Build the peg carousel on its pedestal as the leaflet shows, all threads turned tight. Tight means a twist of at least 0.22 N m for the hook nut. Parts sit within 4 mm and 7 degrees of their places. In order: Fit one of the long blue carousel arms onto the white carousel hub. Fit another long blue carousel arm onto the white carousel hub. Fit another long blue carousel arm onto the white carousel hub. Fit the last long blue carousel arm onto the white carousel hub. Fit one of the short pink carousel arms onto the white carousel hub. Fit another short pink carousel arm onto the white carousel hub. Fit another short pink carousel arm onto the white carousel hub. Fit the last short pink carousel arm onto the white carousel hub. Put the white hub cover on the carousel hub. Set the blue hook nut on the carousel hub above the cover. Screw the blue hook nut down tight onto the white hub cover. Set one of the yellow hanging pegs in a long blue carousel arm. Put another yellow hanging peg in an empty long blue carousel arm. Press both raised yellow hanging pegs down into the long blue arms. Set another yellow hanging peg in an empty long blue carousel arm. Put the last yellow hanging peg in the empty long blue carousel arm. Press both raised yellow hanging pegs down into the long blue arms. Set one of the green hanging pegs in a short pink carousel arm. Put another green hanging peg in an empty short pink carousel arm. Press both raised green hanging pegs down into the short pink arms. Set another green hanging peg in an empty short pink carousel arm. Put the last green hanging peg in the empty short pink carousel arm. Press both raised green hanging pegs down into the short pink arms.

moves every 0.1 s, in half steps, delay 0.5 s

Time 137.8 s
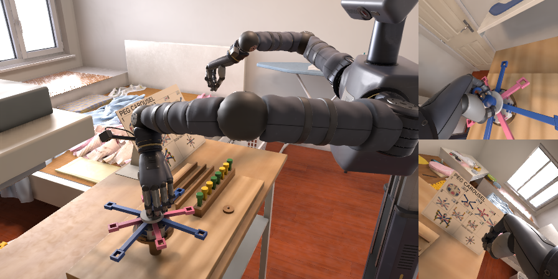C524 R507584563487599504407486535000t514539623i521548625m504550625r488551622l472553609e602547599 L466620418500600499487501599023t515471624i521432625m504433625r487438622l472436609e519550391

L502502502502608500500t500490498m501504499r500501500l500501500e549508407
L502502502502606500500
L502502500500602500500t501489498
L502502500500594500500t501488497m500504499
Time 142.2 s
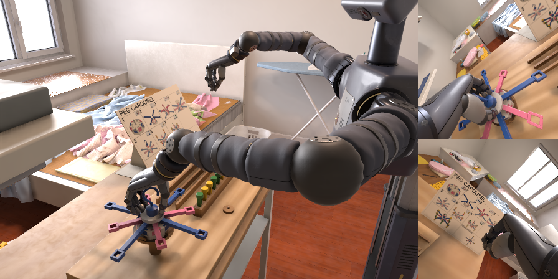C524 R507584563487599504407486535000t514539623i521548625m504550625r488551622l472553609e602547599 L467620418500600500595500469034t515477624i521429625m504429625r487428622l472427609e541554350

L498500500498390500500
L500502500500390498500e453508589
L500502500500392498500
Ri500503500 L500500500500392498500e467506587
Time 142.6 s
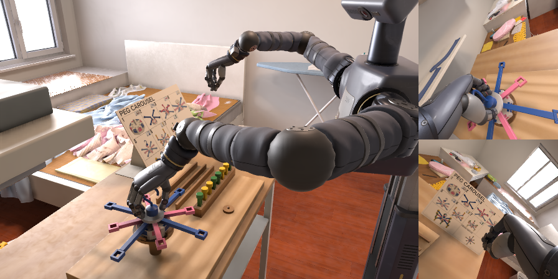C524 R507584563487599505407486535000t514539623i521548625m504550625r488551622l472553609e602547599 L466620418500600501592500539034t515477624i521429625m504429625r487428622l472427609e532553361

L502502500500392498500e473488590
L500498500500408498500e483484575
L500498500500434500500
L500500498500462500500e495500527
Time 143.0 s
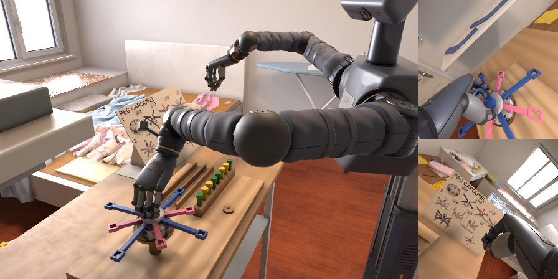C524 R507584563487599504407486535000t514539623i521548625m504550625r488551622l472553609e602547599 L466620418499600500534500594034t515477624i521429625m504429625r487428622l472427609e522555379

hold
hold
hold
Lt500498500i500502500m500502500r500502500l500502500
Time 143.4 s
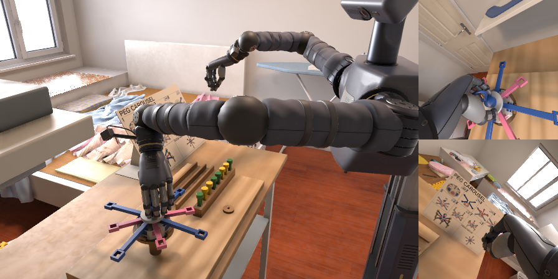C524 R507584563487599504407486535000t514539623i521548625m504550625r488551622l472553609e602547599 L466620418500600500467500594034t515477624i521429625m504429625r487428622l472427609e518554394

L502502500t500495500i500505500m500505500r500506500l500505500
L502504500t500495500m500505500
L502504498t500495500i500505500m500505500r500506500l500505500
L500502500t500496500i499500500m500505500r500506500l500505500
L500502500500504500500t500498500i499501500m500501500l500505500
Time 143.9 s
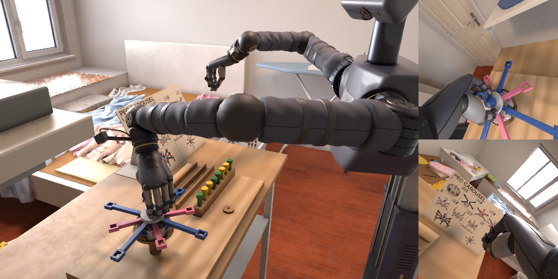C524 R507584563487599504407486535000t514539623i521548625m504550625r488551622l472553609e602547599 L466620418500600500461500592034t515477624i521429625m504429625r487428622l472427609e517553395

L500502502500522500500t500493498i500503499m500501499
Ri501502500 L500502502500546500500t500489497i500506499m500502499
L500502500500574500500t500488496i500507498m500503498
L500500500500596500500e521468441
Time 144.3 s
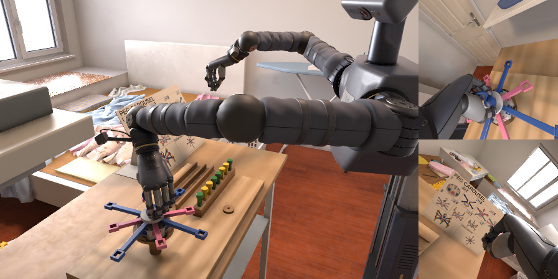C524 R507584563487599504407486535000t514539623i521548625m504550625r488551622l472553609e602547599 L466621418500600500461500592024t515473625i522434626m504434625r487435622l472433609e517553395

L502500500500604500500i500509498m500505499r500501500l500501500
L502500500500606500500t499489497e533476423
L502500500500606500500
L502502500500606500500e544490416
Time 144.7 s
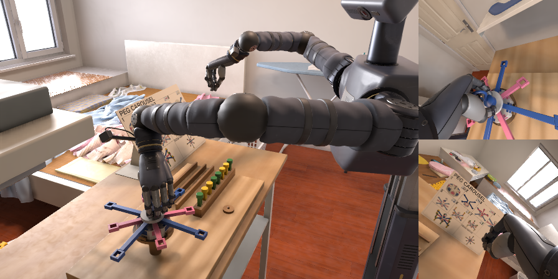C524 R507584563487599504407486535000t514539623i521548625m504550625r488551622l472553609e602547599 L466621418500600500486500599022t516471624i521433626m504434625r487439622l472437609e519551390

L502502500502604500500
L502502500502604500500
L502502500500600500500e549530425
L502502500500594500500
